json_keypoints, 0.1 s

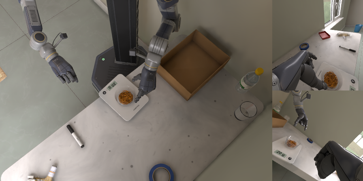R 394 -142 162, 34 41 -85, 53 66 53, 0, tips 21 44 80, 18 47 124, 6 43 74, -10 40 66, -22 39 59. L 408 139 172, 11 -44 -89, -97 -24 0, 61, tips 15 5 124, 15 -98 125, 6 -43 74, -10 -40 66, -21 -39 59. Camera 806 195 1188, -36 -5 -93, -14 99 0
{"right": {"points": [353.3, -191.5, 263.5, 388.2, -148.9, 156.4, 398.9, -135.7, 167.0], "thumb": [21.1, 44.0, 80.2], "index": [17.6, 46.9, 124.3], "middle": [6.3, 43.4, 74.5], "ring": [-9.9, 39.9, 65.9], "little": [-21.8, 39.2, 59.4]}, "left": {"points": [394.6, 191.2, 279.6, 368.4, 129.1, 172.4, 447.0, 148.6, 172.5], "thumb": [15.1, 5.0, 124.5], "index": [15.0, -98.4, 125.4], "middle": [6.3, -43.4, 73.9], "ring": [-9.9, -40.0, 65.9], "little": [-21.4, -38.7, 59.1]}}

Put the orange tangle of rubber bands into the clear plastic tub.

{"right": {"points": [353.3, -191.3, 263.3, 388.2, -148.6, 156.3, 398.9, -135.4, 166.9], "thumb": [21.3, 43.9, 79.9], "index": [17.6, 48.1, 124.6], "middle": [6.3, 43.4, 74.4], "ring": [-10.0, 39.5, 66.5], "little": [-21.4, 38.7, 59.6]}, "left": {"points": [396.6, 221.8, 292.0, 371.7, 155.2, 187.2, 450.1, 174.6, 187.4], "thumb": [15.2, 5.0, 124.5], "index": [15.0, -98.3, 125.4], "middle": [6.3, -43.4, 73.7], "ring": [-10.0, -40.3, 65.2], "little": [-20.7, -38.8, 59.2]}}
